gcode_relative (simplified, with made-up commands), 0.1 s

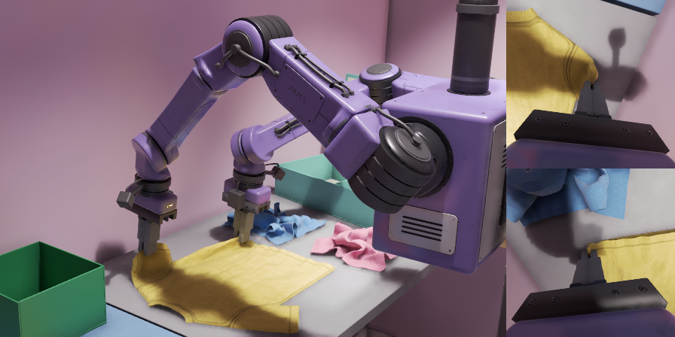R 531 -45 28, 12 0 -99, -99 4 -12, 4. L 598 181 59, 13 0 -99, 99 -4 13, 4. Base. Camera -324 1159 625, 54 -79 -29, -82 -57 2

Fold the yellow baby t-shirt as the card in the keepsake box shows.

T1 G91 G1 X-2.5 Y0.1 Z2.1 A0.0 B-1.2 C0.0 S5.0
T2 G91 G1 X-8.1 Y0.1 Z5.6 A-0.1 B-1.2 C0.1 S5.0
